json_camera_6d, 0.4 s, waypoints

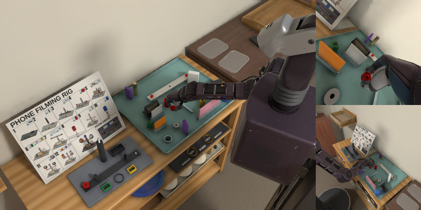R 70 13 1470, 1 65 76, -70 -54 47, 11, tips 12 23 104, 13 56 105, 6 37 53, -8 34 48, -18 34 43. Base. Camera 1184, -1 -65 -76
{"arm": {"position": [0.070, 0.013, 1.470], "rotation": [-0.715, 0.532, -0.452, -0.699, -0.539, 0.470], "gripper": 0.011, "thumb": [0.012, 0.023, 0.104], "index": [0.013, 0.056, 0.105], "middle": [0.006, 0.037, 0.053], "ring": [-0.008, 0.034, 0.048], "little": [-0.018, 0.034, 0.043]}, "base": [0.000, 0.000, 0.000]}

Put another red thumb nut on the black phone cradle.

{"arm": {"position": [0.023, 0.028, 1.391], "rotation": [-0.532, 0.644, -0.549, -0.847, -0.401, 0.350], "gripper": 0.000, "thumb": [0.015, 0.040, 0.099], "index": [0.016, 0.039, 0.100], "middle": [0.006, 0.037, 0.053], "ring": [-0.008, 0.035, 0.048], "little": [-0.018, 0.035, 0.043]}, "base": [0.000, 0.000, 0.000]}
